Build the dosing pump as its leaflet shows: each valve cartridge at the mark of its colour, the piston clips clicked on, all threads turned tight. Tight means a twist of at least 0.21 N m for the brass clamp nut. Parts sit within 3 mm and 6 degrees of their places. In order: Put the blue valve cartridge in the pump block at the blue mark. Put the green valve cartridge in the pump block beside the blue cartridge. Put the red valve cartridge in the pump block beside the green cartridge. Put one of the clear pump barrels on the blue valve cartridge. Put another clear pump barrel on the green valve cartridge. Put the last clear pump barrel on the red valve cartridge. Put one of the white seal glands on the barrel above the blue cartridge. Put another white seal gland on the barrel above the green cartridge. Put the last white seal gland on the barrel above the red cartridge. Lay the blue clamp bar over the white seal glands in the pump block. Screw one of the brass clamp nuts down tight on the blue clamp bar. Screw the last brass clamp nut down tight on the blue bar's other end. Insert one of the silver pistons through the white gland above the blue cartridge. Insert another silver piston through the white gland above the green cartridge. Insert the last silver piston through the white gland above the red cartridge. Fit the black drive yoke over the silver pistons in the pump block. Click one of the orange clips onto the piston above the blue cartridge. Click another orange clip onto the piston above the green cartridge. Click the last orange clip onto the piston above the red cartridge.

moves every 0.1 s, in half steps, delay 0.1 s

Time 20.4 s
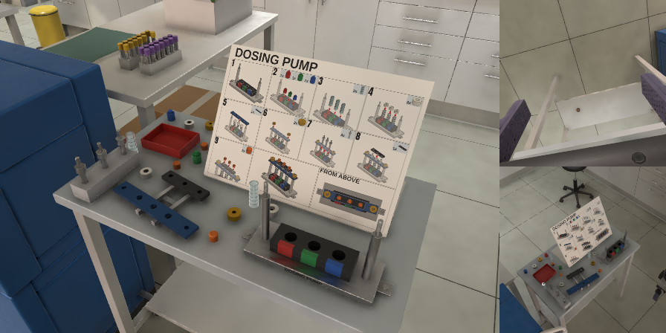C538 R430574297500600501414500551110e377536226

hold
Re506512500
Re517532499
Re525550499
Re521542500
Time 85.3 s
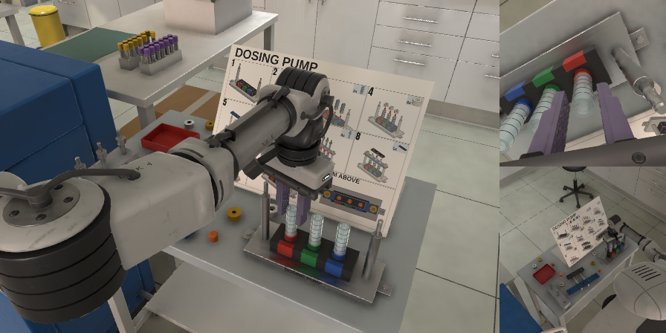C538 R516621374500600500428500569029e460561303

R495456530500494500500
R490478560500486500500e517486541
R485508583500478500488e524500558
R479542590499474502500e525516562
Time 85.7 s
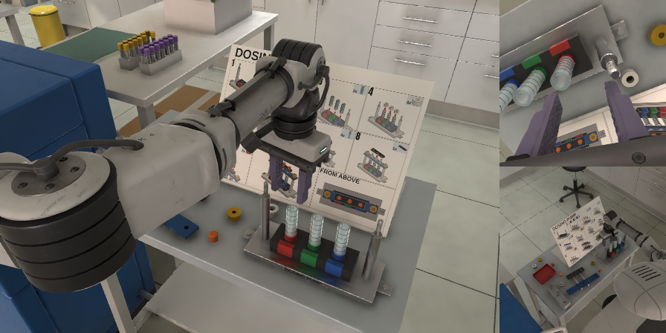C538 R514615383500600500423500564044e461558308

R475562580500474500500
R477568560500478500500
R482562545500484500510
R490552524500492500511
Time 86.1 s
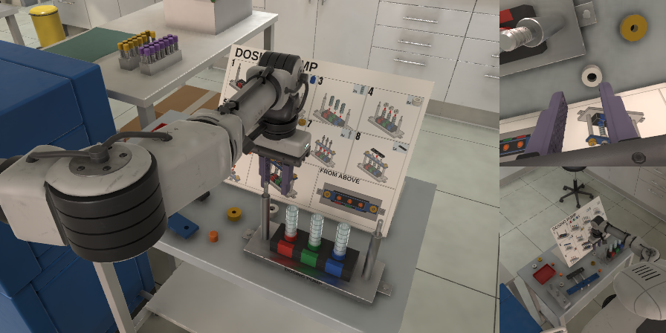C538 R510627398500600499414500550029e465563319

R496540513
R499522502
hold
hold
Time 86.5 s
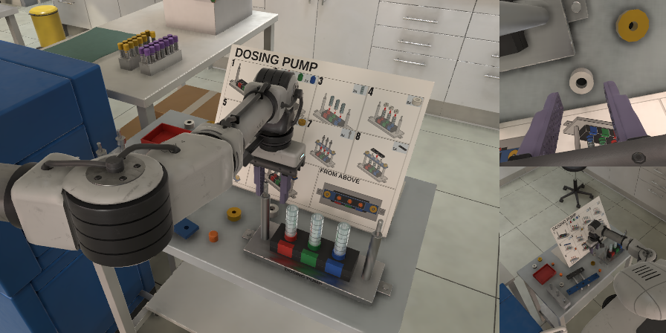C538 R509634400500600499413500549044e466568321

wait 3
R500514500
R500528500e503508499
R502538501502500501500e499514502
R502536501
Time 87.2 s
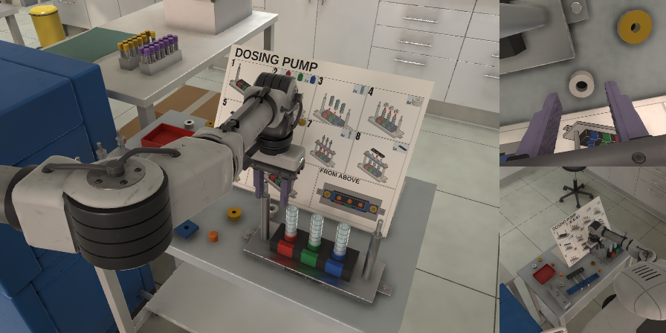C538 R509637400500600499413500549044e466569321

R501532498
R500526500500500500475
R502514501
R500508500
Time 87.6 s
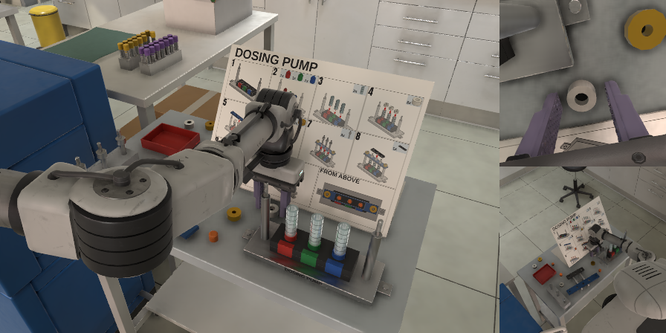C538 R509643400500600500413500549044e466572322

hold
hold
hold
R500484500
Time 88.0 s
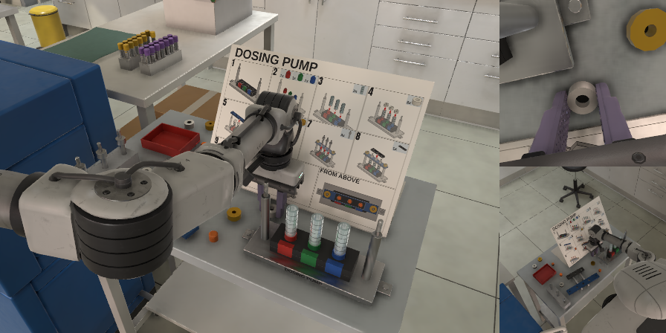C538 R509644400500600500413500549027e466573322

R501470498500498500500
R506454495500492500500
R512446489500486500500
R523434480500478500500
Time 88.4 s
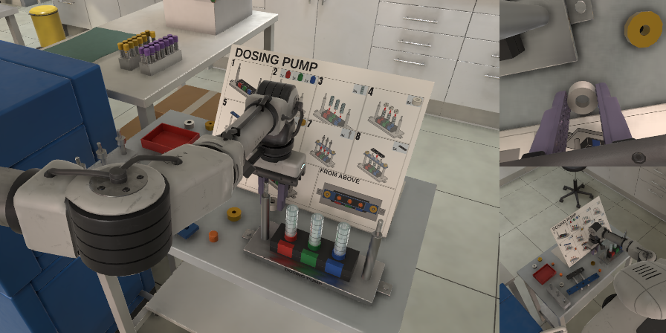C538 R510636399500600500410500544027e466569321

R535430469500472500500e497458489
R541430460500466500500
R543436455500464500500
R543442450499464502500
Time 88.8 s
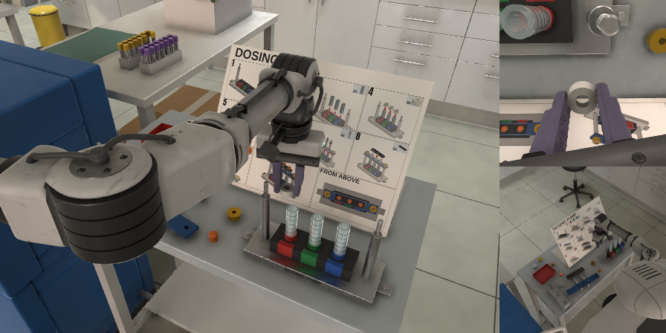C538 R516623393500600501403500526027e465563319

R542446444498464499500
R539452441498464499500
R538454436500464500500e493476481
R540458433499466502500e491478481
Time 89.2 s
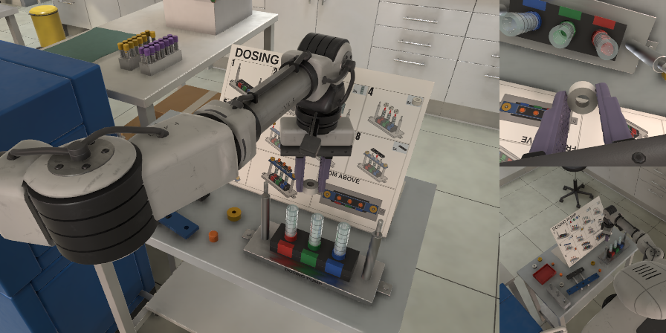C538 R526611380500600500400500497027e464558314

R540462431500468500500e493482483
R537472434500472500500e494488486
R534480444500476500500
R523496461498484499500
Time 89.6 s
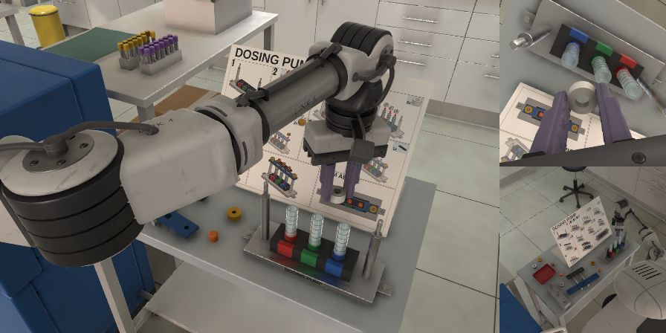C538 R534605367500600501403500476027e462555311

R513510479498492499500
R505512491
hold
hold
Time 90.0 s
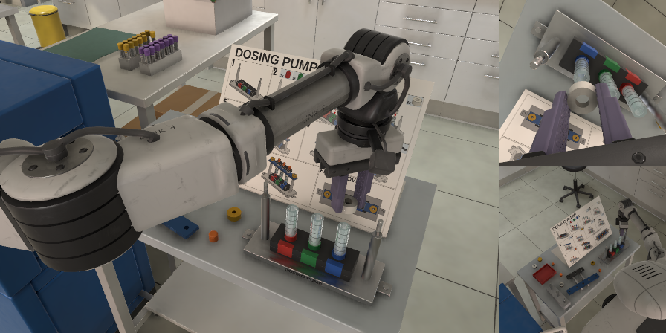C538 R535606364500600500404500473027e462556311

R500500500
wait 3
R500502500
R500504500
R500504500
hold
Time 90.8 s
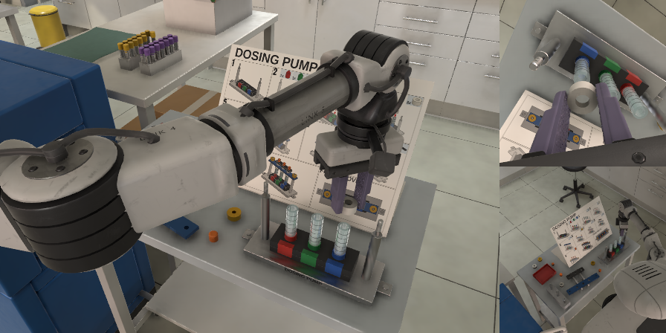C538 R535607364500600500404500473027e462556311

hold
R499512504487500496500
R500526506471500491500
R499532510461498490500
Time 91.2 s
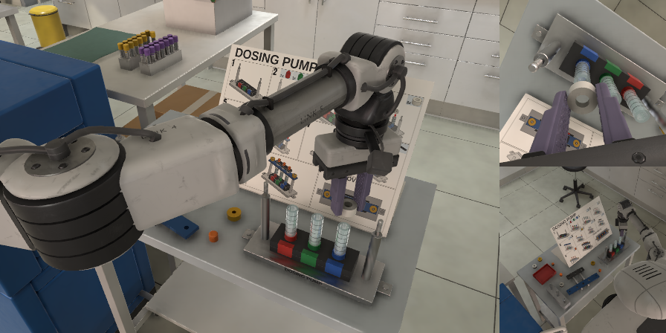C538 R535610364503599490404500473027e463556313

R500532508461498490500
R499528504462500488500
R499522502466500489500e510490543
R499512502477500493500
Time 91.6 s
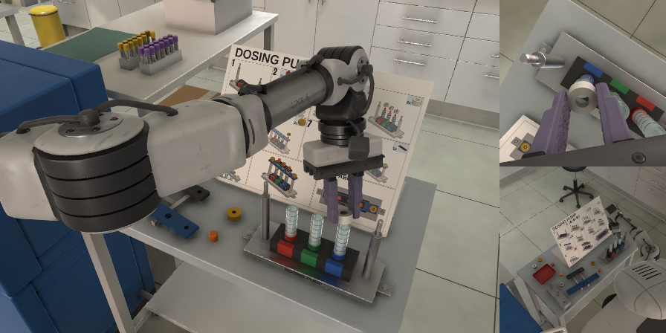C538 R535615365509594467404500473027e465555320

R500506500
R501504496
R502502492
R503500490
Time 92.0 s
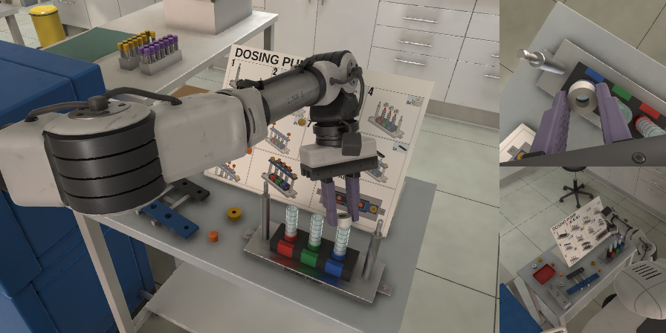C538 R535617365511591461404500473027e466554324

R502500492502500501500
R501502496515500505500
R499502497529500509500
R499502497536500511500
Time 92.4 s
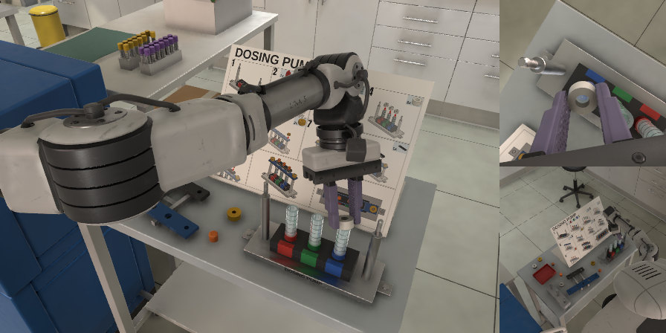C538 R536617364509594467404500473027e466555322

R500504500539500510500
R499506502539500510500
R499506502537500509500
R499504502523500507500
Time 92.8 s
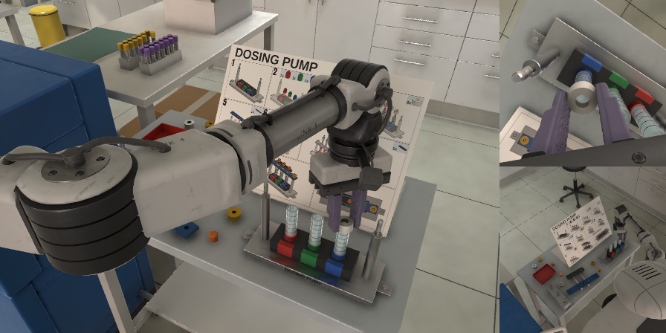C538 R536617364502600496404501472027e463561311

hold
hold
hold
hold
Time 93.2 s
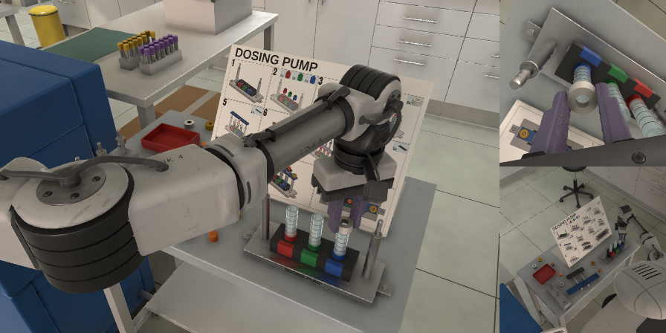C538 R536618364500600500404500472027e463562310

R500502500500500500510
hold
R500502500
hold
hold
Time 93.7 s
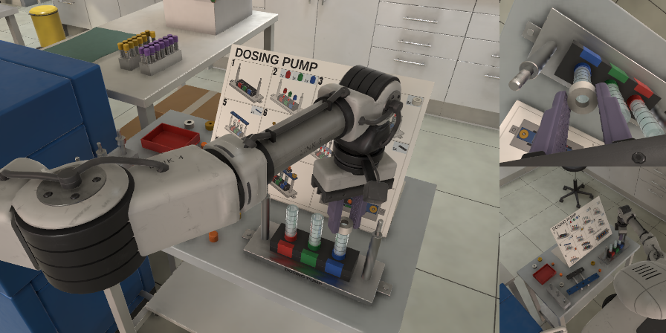C538 R536618364500600500404500472032e463562310

hold
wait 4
R500486500
R496470499500500500507e500476500
R478460497
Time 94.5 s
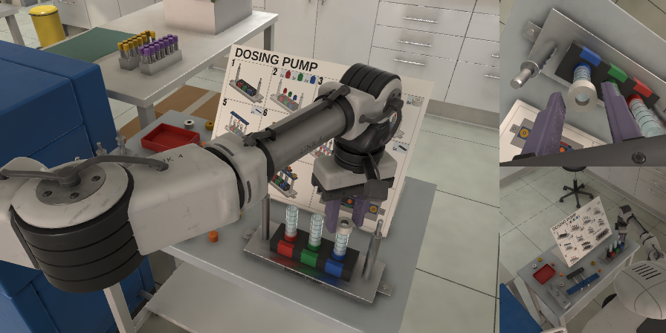C538 R536616364500600500404500472037e463562310

R456464495500498500500
R428476497500496500500
R408490501500494500500
R395500509502494501500e468494440
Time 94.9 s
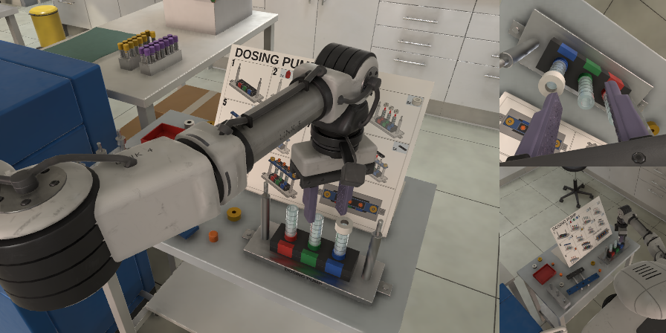C538 R525610363501600500404501471044e459557303

R392506519501494503500e471496451
R394512530501494503500e479500466
R398516540499494502500e486502479
R401520549500494500500e496506492
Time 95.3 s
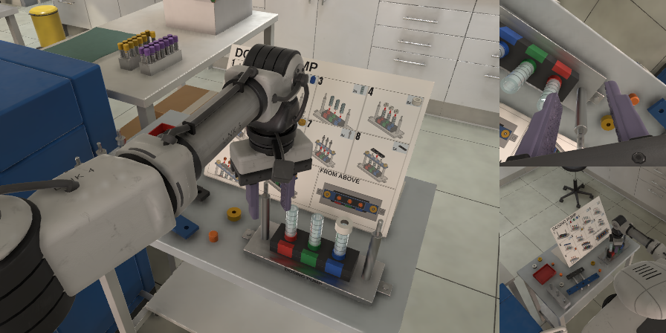C538 R503612368501600500406501466044e453557293

R406522555500492500500e503508503
R410522562501492503500e514508517
R414526568501492503500e520510529
R419526573501494503500e526510539
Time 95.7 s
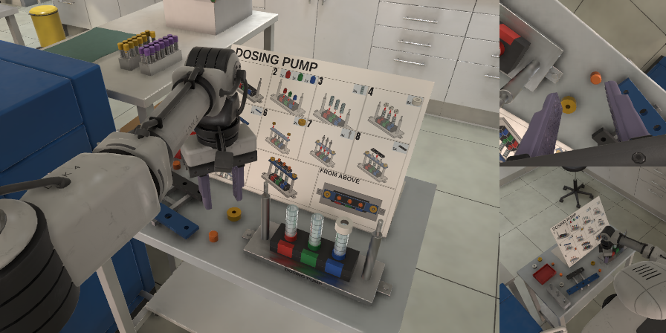C538 R484616379500600500408500462044e453558293

R424526577500494500500e532512552
R427526580500492500500e534510561
R431526581502492501500e533512569
R433526582502494501500e533514577
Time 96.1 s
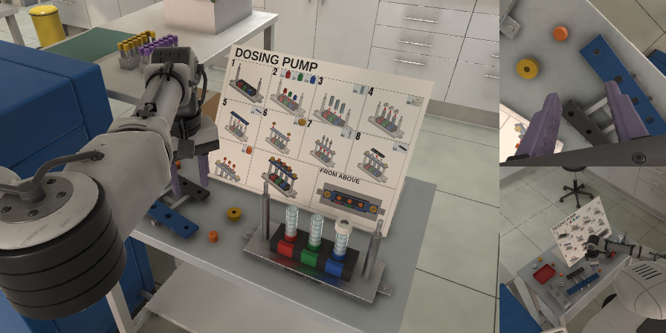C538 R466623397500600500410500457044e461560307

R434526584500494500500e532514585
R436528587500492500500e529512590
R437526587502494501500
R438524586502494501500
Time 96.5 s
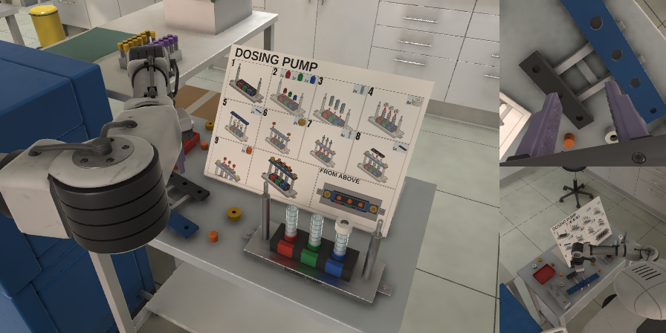C538 R453628414500600500412500453044e467563325

R440522580500494500500
R443522568500494500500e508510588
R451518558
R461512545502498501500
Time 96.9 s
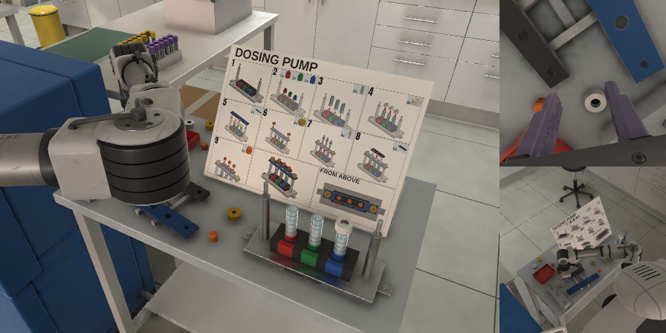C538 R441632429500600500414500450044e469566344

R472510531
R485504516
R494502505500498500500
hold
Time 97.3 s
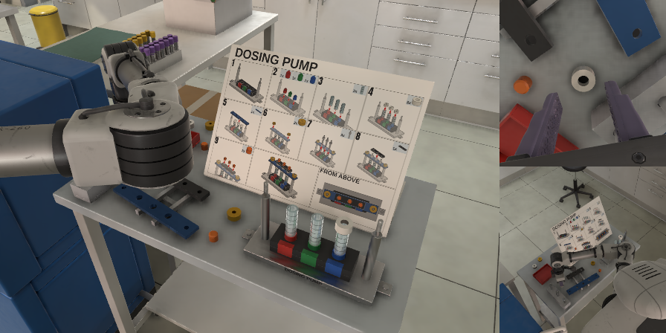C538 R437634433500600500414500449044e468567349

R500500500
R500502500
R500514500
R501528498
R501536498
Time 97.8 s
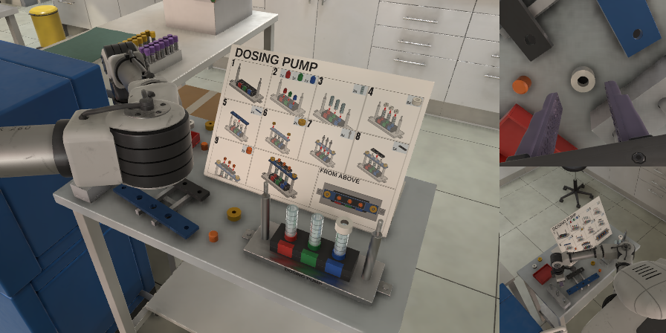C538 R437636433500600500414500449044e468569349

R501538498
R501532498e499510502
R501526498500500500475
R500516500
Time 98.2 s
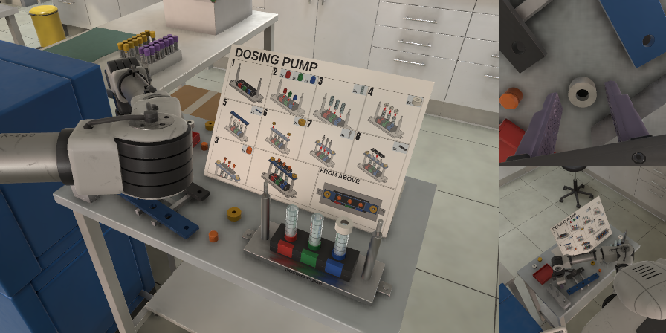C538 R437642433500600500414500449044e468572349

R500508500
hold
hold
R500502500
